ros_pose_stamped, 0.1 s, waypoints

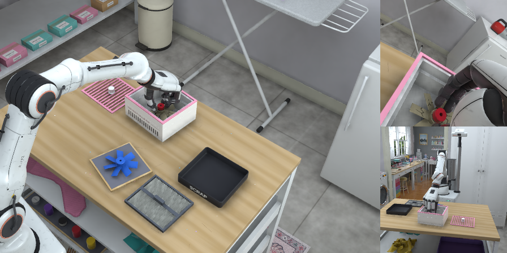R 758 140 69, -1 1 -100, 100 -5 -1, 30, tips 21 41 177, 34 92 178, 9 92 178, -14 57 94, -30 55 84. Base. Camera -117 -863 1318, 50 49 -71, 73 -68 6
pose: {position: {x: 0.7575, y: 0.1404, z: 0.0688}, orientation: {x: -0.725, y: -0.689, z: -0.001, w: 0.005}}
gripper: {position: 0.0299}
thumb: {thumb_x: 0.0208, thumb_y: 0.0408, thumb_z: 0.1766}
index: {index_x: 0.0339, index_y: 0.0924, index_z: 0.1785}
middle: {middle_x: 0.0090, middle_y: 0.0918, middle_z: 0.1776}
ring: {ring_x: -0.0143, ring_y: 0.0567, ring_z: 0.0937}
little: {little_x: -0.0302, little_y: 0.0555, little_z: 0.0843}
base: {forward: 0.0000, left: 0.0000, turn_left: 0.000}

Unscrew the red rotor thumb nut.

pose: {position: {x: 0.7589, y: 0.1401, z: 0.0685}, orientation: {x: -0.830, y: -0.558, z: 0.000, w: 0.000}}
gripper: {position: 0.0311}
thumb: {thumb_x: 0.0206, thumb_y: 0.0410, thumb_z: 0.1766}
index: {index_x: 0.0339, index_y: 0.0928, index_z: 0.1785}
middle: {middle_x: 0.0092, middle_y: 0.0926, middle_z: 0.1785}
ring: {ring_x: -0.0143, ring_y: 0.0568, ring_z: 0.0936}
little: {little_x: -0.0299, little_y: 0.0555, little_z: 0.0842}
base: {forward: 0.0003, left: 0.0005, turn_left: 0.000}
